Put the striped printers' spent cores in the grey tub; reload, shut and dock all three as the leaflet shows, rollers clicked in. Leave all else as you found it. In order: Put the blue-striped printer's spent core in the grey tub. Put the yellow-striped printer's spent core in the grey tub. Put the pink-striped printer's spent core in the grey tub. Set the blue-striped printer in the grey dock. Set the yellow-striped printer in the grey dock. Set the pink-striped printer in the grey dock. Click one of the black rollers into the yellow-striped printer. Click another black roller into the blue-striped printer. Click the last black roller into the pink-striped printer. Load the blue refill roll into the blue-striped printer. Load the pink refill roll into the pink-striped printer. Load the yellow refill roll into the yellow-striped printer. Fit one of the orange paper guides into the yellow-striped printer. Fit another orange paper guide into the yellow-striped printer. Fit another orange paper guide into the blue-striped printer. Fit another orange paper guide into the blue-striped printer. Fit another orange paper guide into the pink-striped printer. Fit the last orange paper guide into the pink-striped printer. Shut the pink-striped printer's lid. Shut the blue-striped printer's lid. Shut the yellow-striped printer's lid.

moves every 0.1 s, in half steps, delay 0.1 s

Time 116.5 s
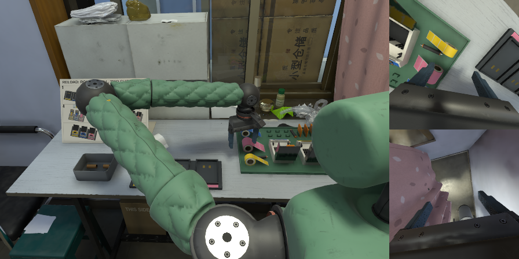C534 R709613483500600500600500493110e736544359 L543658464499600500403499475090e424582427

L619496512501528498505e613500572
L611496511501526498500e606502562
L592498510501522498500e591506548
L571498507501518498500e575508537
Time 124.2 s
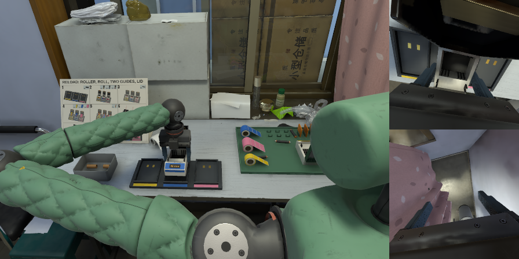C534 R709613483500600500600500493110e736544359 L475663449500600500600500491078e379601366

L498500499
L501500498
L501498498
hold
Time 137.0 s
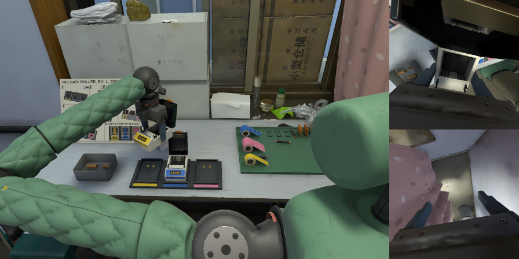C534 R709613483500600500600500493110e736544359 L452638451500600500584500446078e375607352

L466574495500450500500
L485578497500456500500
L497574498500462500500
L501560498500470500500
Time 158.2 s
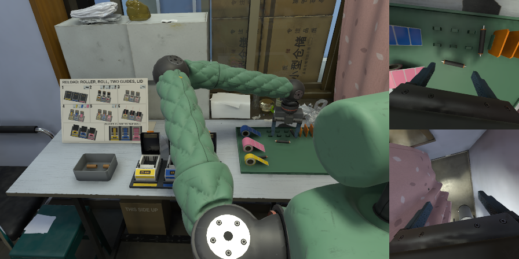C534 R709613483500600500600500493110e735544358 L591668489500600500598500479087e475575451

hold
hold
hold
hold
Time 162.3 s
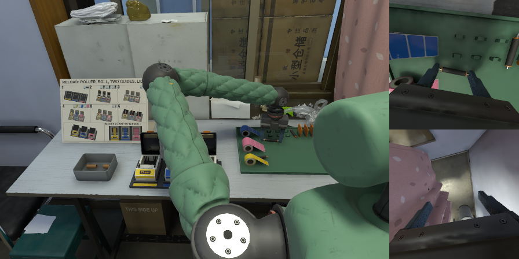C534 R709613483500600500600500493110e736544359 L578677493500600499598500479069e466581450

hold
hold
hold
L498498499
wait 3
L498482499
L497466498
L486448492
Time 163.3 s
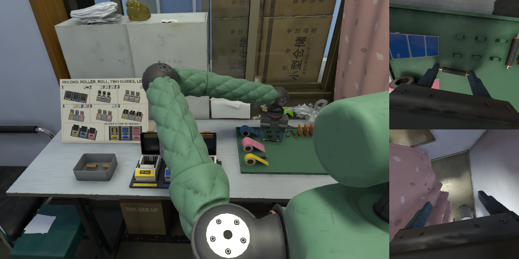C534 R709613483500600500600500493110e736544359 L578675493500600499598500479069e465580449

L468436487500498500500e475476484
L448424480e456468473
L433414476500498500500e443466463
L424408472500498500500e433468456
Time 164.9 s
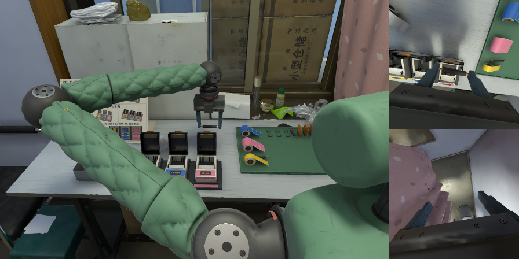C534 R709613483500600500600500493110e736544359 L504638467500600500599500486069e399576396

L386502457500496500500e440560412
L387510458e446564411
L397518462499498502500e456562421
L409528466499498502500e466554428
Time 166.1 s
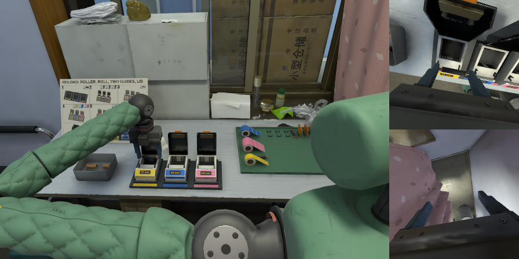C534 R709613483500600500600500493110e736544359 L448658446501600499600499492069e373613345

L492506494
L498502496
L500500497
L501500498
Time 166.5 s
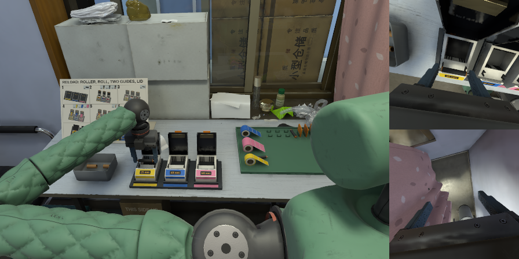C534 R709613483500600500600500493110e735544359 L445660445500600499600500493069e373615342

hold
hold
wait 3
L504496498
hold
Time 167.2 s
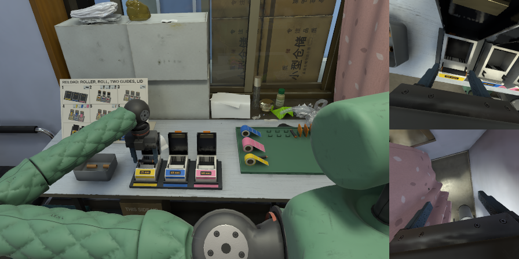C534 R709613483500600500600500493110e735544359 L445661445500600499600500493069e373615342

hold
hold
L501510498502500501500
L501522496
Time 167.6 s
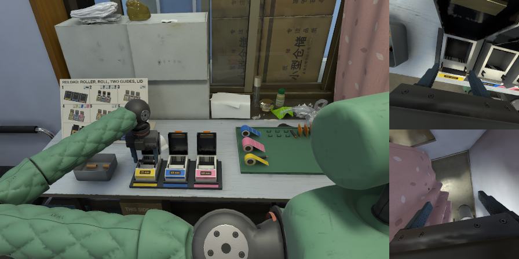C534 R709613483500600500600500493110e735544359 L445662445500600499600500493069e373615342

L501522496
L501516498
L501514498
L501512498
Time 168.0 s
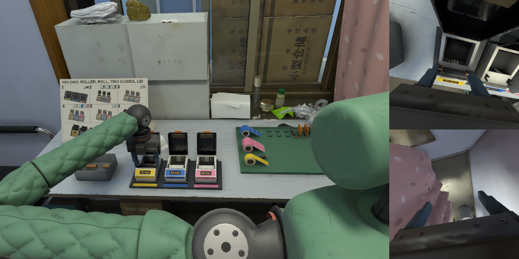C534 R709613483500600500600500493110e735544359 L445666445500600499600500493069e373616342

L501512498
L500518497
L500518497500500500500
hold
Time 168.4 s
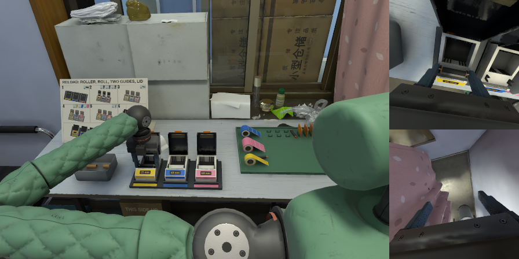C534 R709613483500600500600500493110e735544360 L445666445500600500600500493069e373616342

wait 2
L500506497
L500496497
L501490498
L501488498
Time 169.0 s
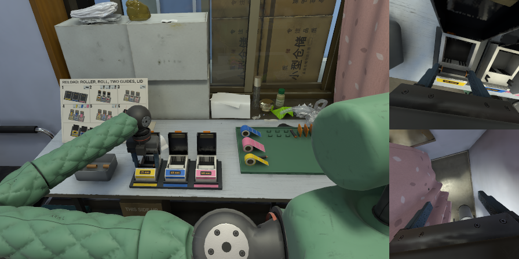C534 R709613483500600500600500493110e735544360 L445666445500600500600500493069e373616342

hold
hold
hold
L501494498
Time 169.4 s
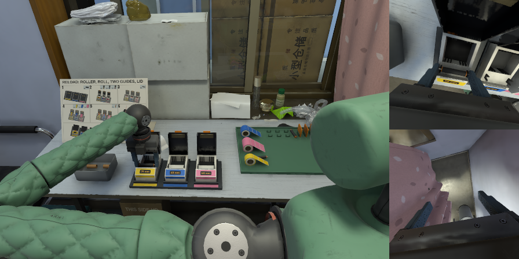C534 R709613483500600500600500493110e735544359 L445665445500600500600500493069e373616342

hold
hold
L501500498
L501506498
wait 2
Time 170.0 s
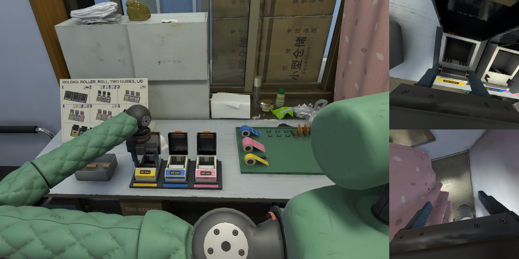C534 R709613483500600500600500493110e735544359 L445666445500600500600500493069e373616342

hold
hold
L501500498500500500513
hold
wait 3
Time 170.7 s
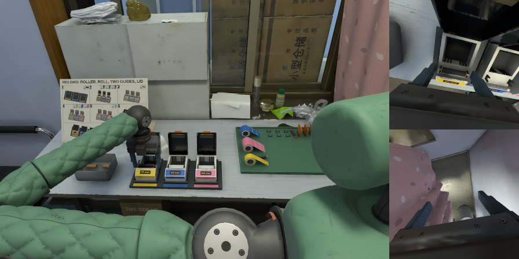C534 R709613483500600500600500493110e735544359 L445667445500600500600500493082e373616342

hold
L500482497
L502466497
L513452499
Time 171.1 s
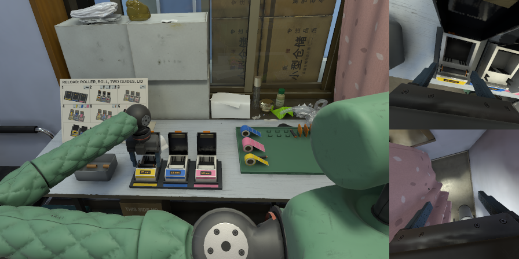C534 R709613483500600500600500493110e735544359 L445664445500600500600500493082e373616342

L526440502
L550432506500498500500
L573428511500496500500e516440571
L590424516
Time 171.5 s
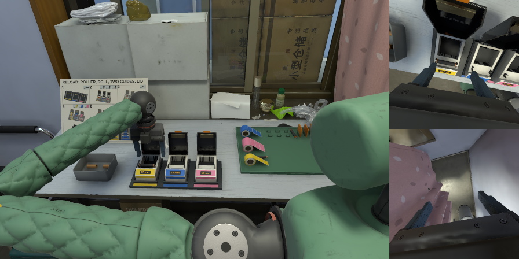C534 R709613483500600500600500493110e735544359 L455650447500600500600500494082e374608351

L597424516502496501500
L605438515
L610454515501496498503e544418596
L615470519e552416599
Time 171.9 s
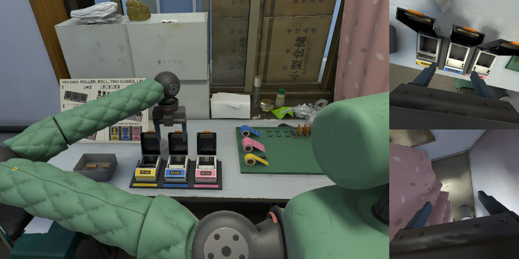C534 R709613483500600500600500493110e735544359 L475638450499600501600501496082e379596364

L615484519500496500500
L619492519
L616496520500496497500e572440602
L616498520e579444599
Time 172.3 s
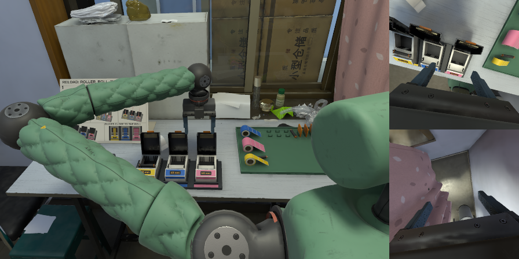C534 R709613483500600500600500493110e735544359 L501635455499600500600501499085e391580386

L615500519501496498500e584448595
L610510518
L600522518501498498500
L589534517501498498500e579486579
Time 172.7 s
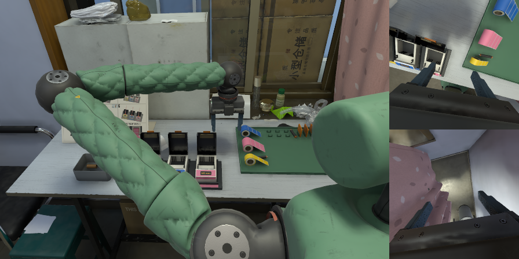C534 R709613483500600500600500493110e736544359 L526637459499600500600501501085e409568405

L575544512501496498500
L563550511
L556558511501498498500
L555562510e559518558
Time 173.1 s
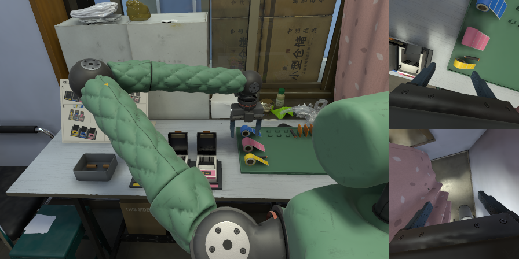C534 R709613483500600500600500493110e736544359 L542647462499600500600501504085e424566420

L553562509e562518554
L549558508501498498500e560522551
L544554507
L535542506
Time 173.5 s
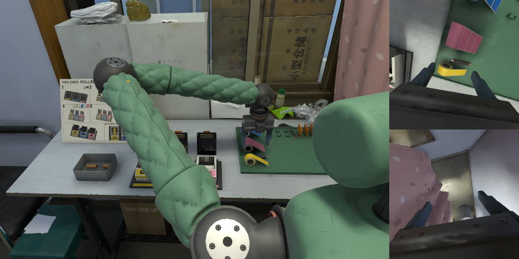C534 R709613483500600500600500493110e736544359 L554661464500600500600500505085e436569431

L525530503
L514516501
L506506499
L501502498
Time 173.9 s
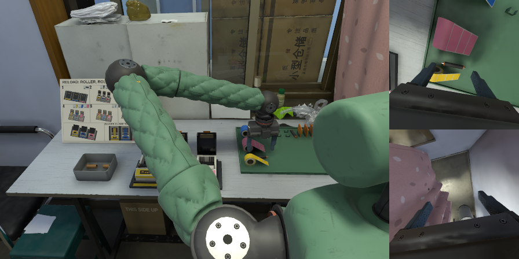C534 R709613483500600500600500493110e736544359 L559667465500600500600500505085e442572436

L498502499
hold
L498500499
hold
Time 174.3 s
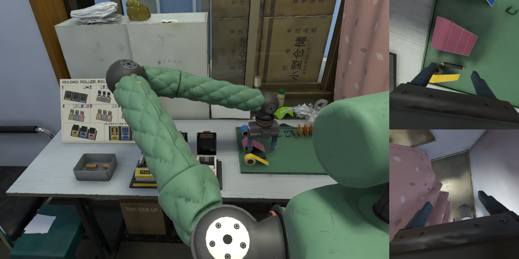C534 R709613483500600500600500493110e736544359 L560668465500600500600500505085e442573437

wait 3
L497498498
L494498498
hold
hold
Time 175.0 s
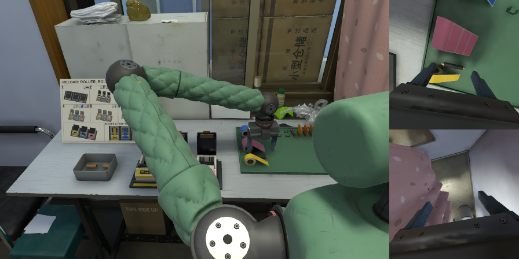C534 R709613483500600500600500493110e736544359 L559668465500600500600500505085e442573436

hold
L498514499500498500500
L497530500
L497534500e512518514
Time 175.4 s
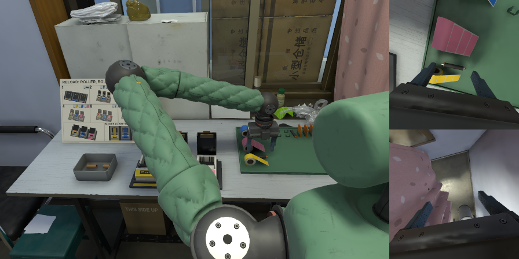C534 R709613483500600500600500493110e736544359 L559669465500600500600500506085e442574437

L498528499
L500520497
L497512498
L497504498
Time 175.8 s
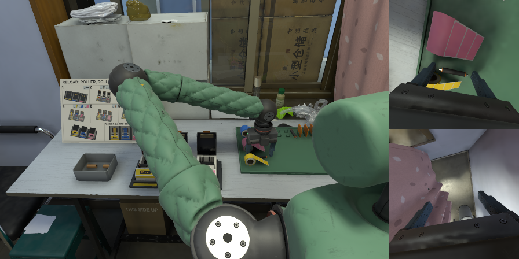C534 R709613483500600500600500493110e736544359 L559677465500600500600500506085e443577438

hold
hold
L498498499500500500460
L498498499500500500460
L498498499500500500460
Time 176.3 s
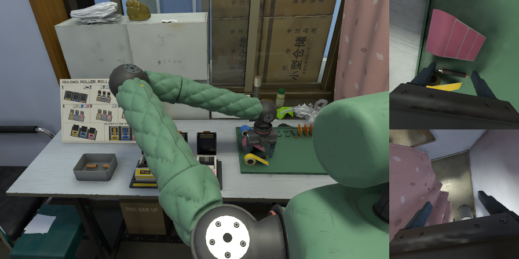C534 R709613483500600500600500493110e736544359 L559677465500600500600500506084e443577439

L498496499500500500460
L498496499500500500490
L498496499500500500490
L498498499500500500490
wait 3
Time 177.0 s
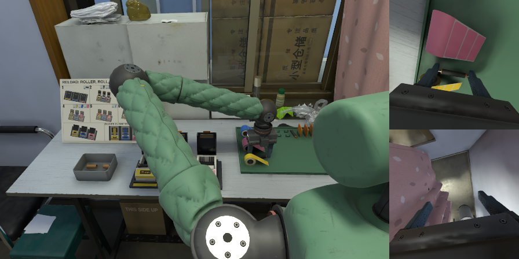C534 R709613483500600500600500493110e736544359 L559677466500600500600500506069e443577439

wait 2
L500482497
L500466497
L498444499
L497424498e499468487
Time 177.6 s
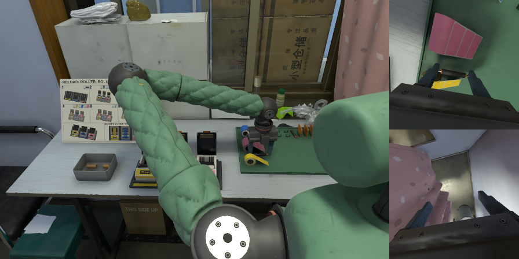C534 R709613483500600500600500493110e736544359 L559673465500600500600500506069e443576438

L494402495500502500500e495456479
L483388493500504500500e479458470
L452408485500504500500e455476460
L418438477500504500500e428494446
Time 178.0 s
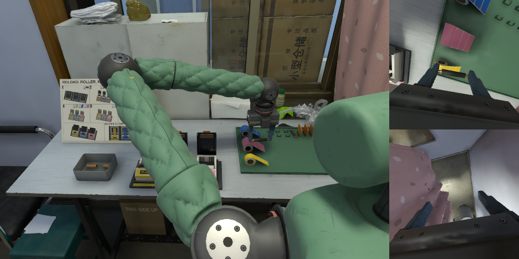C534 R709613483500600500600500493110e736544359 L556652464500600501600500504069e439566432

L389470472500504500500e409514434
L375490469e398530426
L373498467499504502500e397538421
L374500466499504502500e403542415
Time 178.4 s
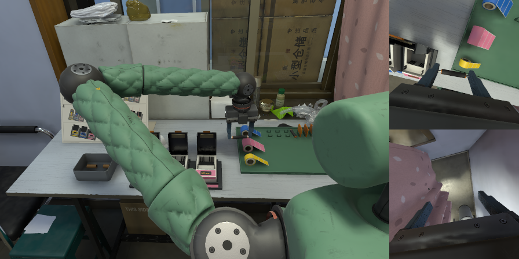C534 R709613483500600500600500493110e736544359 L532646459500600501600500501069e419568416

L379500467499504502500e408548412
L379504469499504502500e417552410
L388512471e429554414
L398520473500504503500e439556421
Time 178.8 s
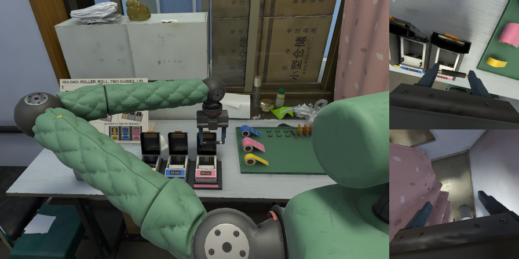C534 R709613483500600500600500493110e736544359 L506647452500600500600500498069e397578395

L408528478e448554428
L414530480500502500500e458556432
L424532479500502500500e464550437
L431534480500504500500
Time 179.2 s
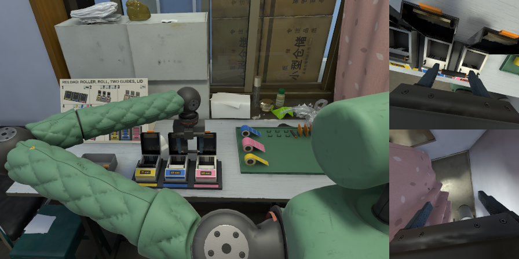C534 R709613483500600500600500493110e736544359 L486653447500600501600500496069e384591376

L443528483
L458520490
L475512494
L489506495
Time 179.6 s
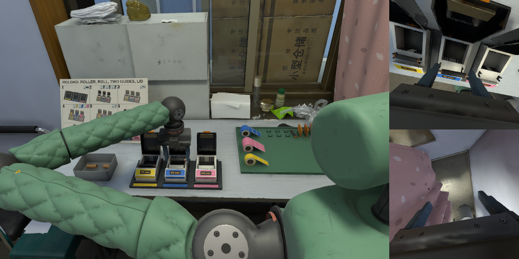C534 R709613483500600500600500493110e736544359 L474660445500600500600500495069e378601363

L497502498
L500500497
L501500498
hold
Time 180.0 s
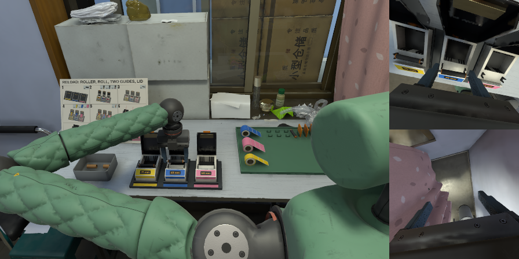C534 R709613483500600500600500493110e735544359 L474661444500600500600500495069e377602362

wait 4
L501498498
hold
L501496498
hold
hold
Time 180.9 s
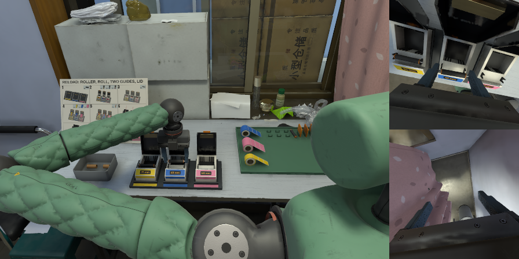C534 R709613483500600500600500493110e735544359 L474661445500600500600500495069e378602363

L500512497500502500500
L500524497
L500524497500502500500
L500516497
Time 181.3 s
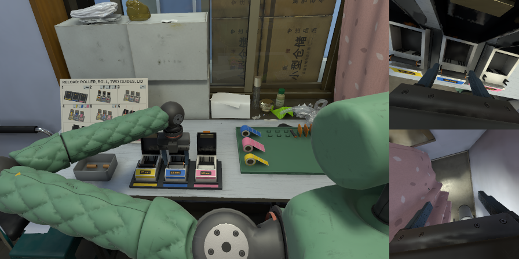C534 R709613483500600500600500493110e736544359 L474664444500600500600500494069e378602363

L500512497
L501512498
L501514498
L500518500
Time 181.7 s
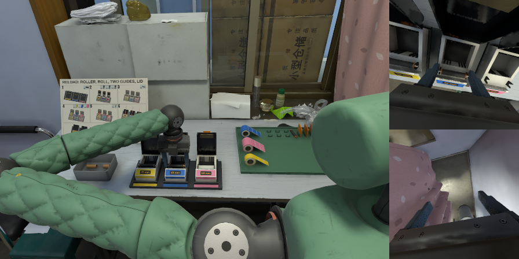C534 R709613483500600500600500493110e735544359 L474666444501600500600499493069e377603362

hold
hold
hold
hold
L500506497
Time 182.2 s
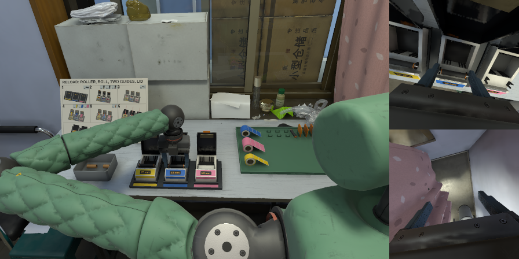C534 R709613483500600500600500493110e735544360 L474667444500600500600500493069e378603363

L500496497
L501492498
L501488498
hold
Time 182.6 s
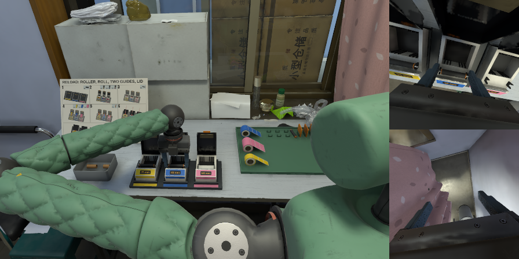C534 R709613483500600500600500493110e735544359 L474667445500600500600500493069e378603363

hold
hold
hold
L501494498
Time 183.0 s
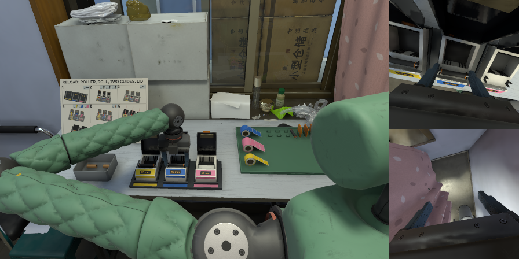C534 R709613483500600500600500493110e736544359 L474666444500600500600500493069e378603363

L500492497
hold
hold
hold
